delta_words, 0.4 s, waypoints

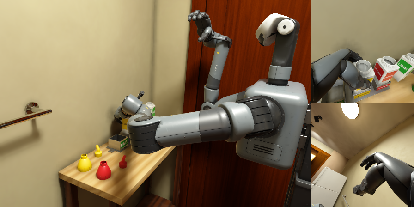R 176 -52 927, -47 32 -82, -27 -94 -21, 68, tips 17 4 124, 27 89 125, 6 89 125, -16 89 121. L -120 401 1061, 30 74 60, 89 1 -46, 53, tips 17 -11 124, 27 -81 125, 6 -81 125, -16 -81 121. Base. Camera 521, 1 28 96, 100 -4 0

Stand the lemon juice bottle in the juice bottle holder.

R right 0 open 1t500500500i500499500m500500500r500500500 L down 1 tipaway 0 open 9t500506500i501495500m500494500r499494500 B500500500
